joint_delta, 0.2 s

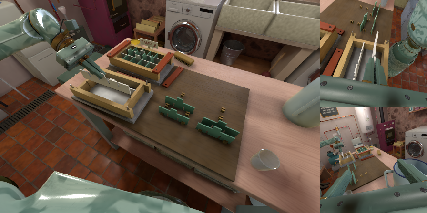R joints 17 51 46 90 -100 117 -90, 422 -484 275, 58 80 -13, 81 -59 0, 110. L joints 84 69 -74 87 -78 104 -118, 466 307 155, -15 -76 -64, -98 20 -1, 2. Torso joints 295. Base. Camera 155 17 461, 58 13 -81, 22 -97 0

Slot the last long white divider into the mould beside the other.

L496503497493497504486498 B500500500
